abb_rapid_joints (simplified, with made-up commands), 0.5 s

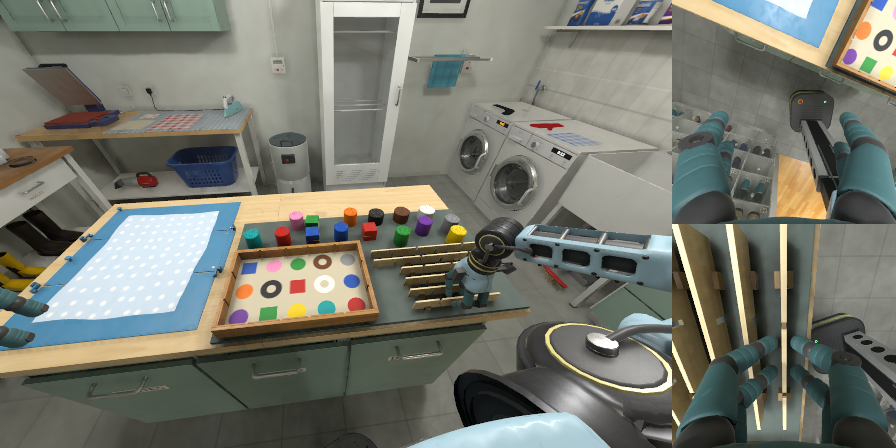R joints 61 115 -88 125 -94 63 31, 266 -470 48, 0 0 -100, -94 34 0, 13, tips 19 -14 131, 19 15 131, -19 15 131, -19 -15 131. L joints 134 67 -103 112 -63 109 -43, 383 285 339, 0 0 -100, 0 -100 0, 112, tips 19 66 131, 19 -66 131, -19 -66 131, -19 66 131. Torso joints 735. Base. Head -26 41. Camera 127 -38 583, 67 -33 -66, -45 -90 0
T_ROB_R: MoveAbsJ [60.9,114.6,-87.6,125.0,-94.1,63.3,31.4], v10, fine, tool0;
T_ROB_R: g_MoveTo 12.7;
T_ROB_R: Set_thumb [18.6,-14.2,131.2];
T_ROB_R: Set_index [18.6,14.7,131.2];
T_ROB_R: Set_middle [-18.6,14.7,131.2];
T_ROB_R: Set_ring [-18.6,-14.6,131.2];
T_ROB_L: MoveAbsJ [134.1,66.9,-103.5,111.8,-63.5,108.7,-42.6], v10, fine, tool0;
T_ROB_L: g_MoveTo 111.7;
T_ROB_L: Set_thumb [18.6,66.1,131.0];
T_ROB_L: Set_index [18.6,-66.1,131.1];
T_ROB_L: Set_middle [-18.6,-66.1,131.1];
T_ROB_L: Set_ring [-18.6,66.1,131.0];
Set_torso [734.5];
Set_base [0.0,0.0,0.0];
Set_head [-26.5,41.2];

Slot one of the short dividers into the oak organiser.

T_ROB_R: MoveAbsJ [60.7,114.5,-87.8,125.0,-94.5,62.8,31.8], v10, fine, tool0;
T_ROB_R: g_MoveTo 2.6;
T_ROB_R: Set_thumb [18.6,-9.2,131.2];
T_ROB_R: Set_index [18.6,9.7,131.2];
T_ROB_R: Set_middle [-18.6,9.7,131.2];
T_ROB_R: Set_ring [-18.6,-9.7,131.2];
Set_base [0.0,-0.1,0.0];
